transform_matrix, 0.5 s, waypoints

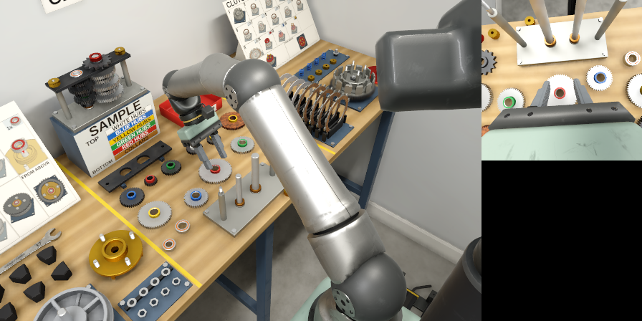R 554 -155 67, -50 0 -86, 0 100 0, 46. Base. Camera -32 361 816, 49 -52 -70, -75 -66 -3
matrix: -0.864 0.001 -0.503 0.554 0.001 1.000 0.000 -0.155 0.503 0.000 -0.864 0.067; gripper: 0.046
base: 0.000 0.000 0.000

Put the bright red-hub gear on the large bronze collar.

matrix: -0.865 0.000 -0.501 0.569 0.001 1.000 -0.002 -0.162 0.501 -0.002 -0.865 0.054
